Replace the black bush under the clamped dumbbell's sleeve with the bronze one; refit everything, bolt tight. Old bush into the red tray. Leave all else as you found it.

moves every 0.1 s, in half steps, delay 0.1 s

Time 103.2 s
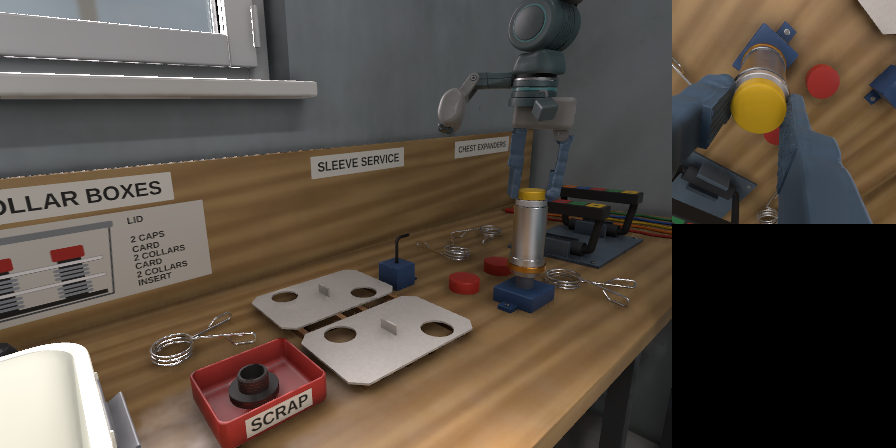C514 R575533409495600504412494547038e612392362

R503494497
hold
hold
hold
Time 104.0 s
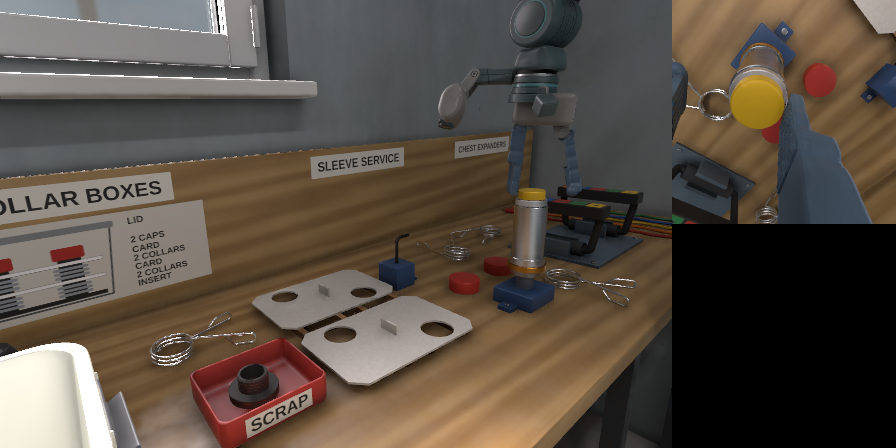C514 R575530410493600503412493547091e614390360

R500424497
R500432497
R500458497
hold
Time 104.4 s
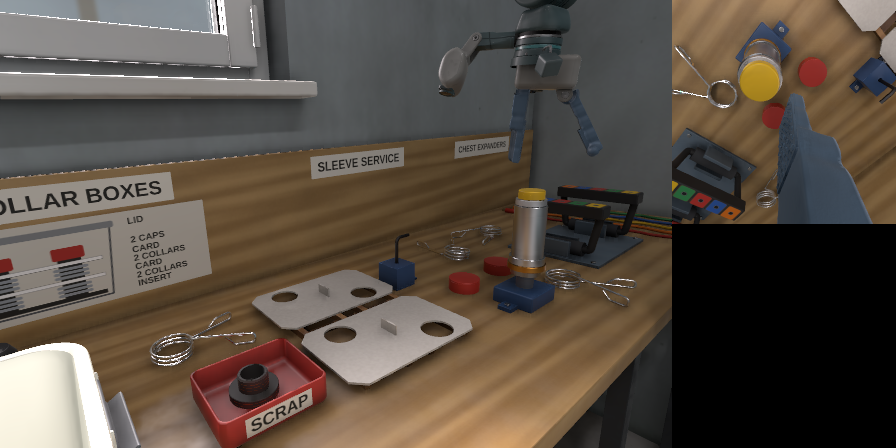C514 R575517410493600504412492547091e619386353

hold
hold
hold
hold
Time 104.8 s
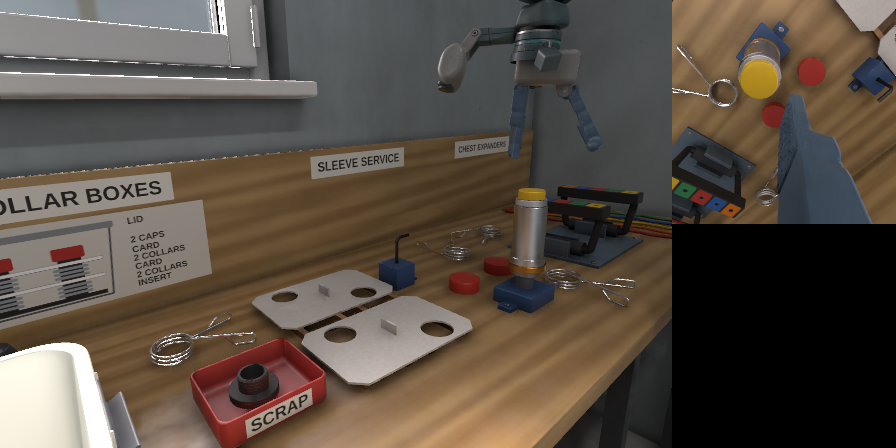C514 R575517410493600503412493547091e619386353

hold
hold
hold
hold
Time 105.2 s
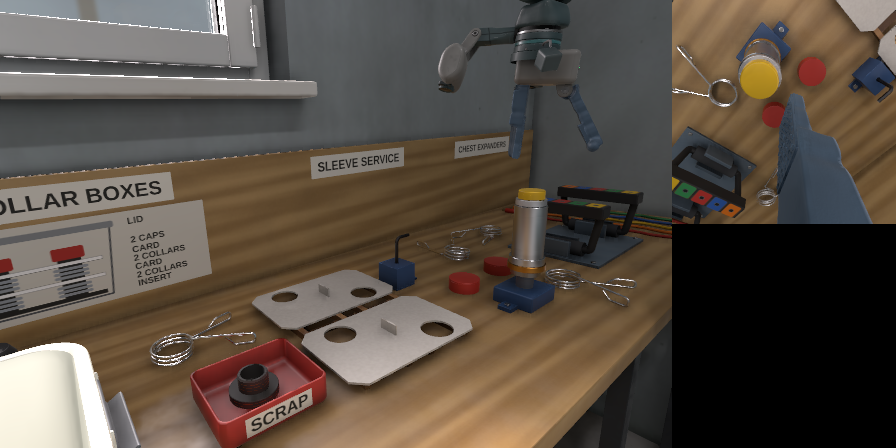C514 R575517410493600504412492547091e619386353

hold
hold
hold
hold
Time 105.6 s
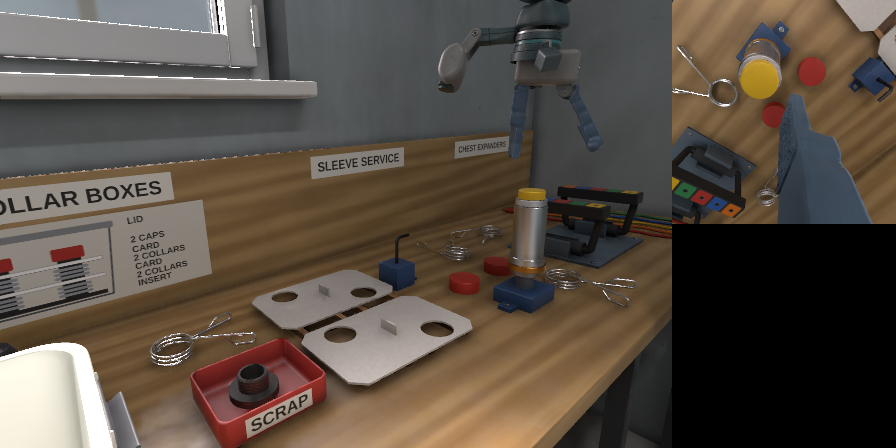C514 R575517410493600503412492547091e619386353

done
